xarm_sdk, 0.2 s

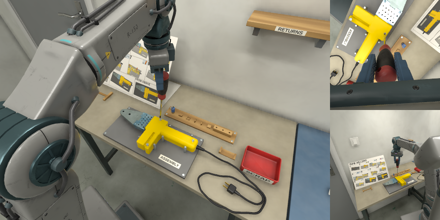R 489 112 226, 0 0 -100, 65 76 0, 32. Camera 192 -193 567, 49 46 -74, 67 -74 -3
arm.set_servo_cartesian([489.0, 111.7, 226.5, 180.0, -0.1, 139.7])
arm.set_gripper_position(249)

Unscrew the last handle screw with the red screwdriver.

arm.set_servo_cartesian([487.7, 110.0, 225.4, 180.0, -0.1, 108.2])
arm.set_gripper_position(177)
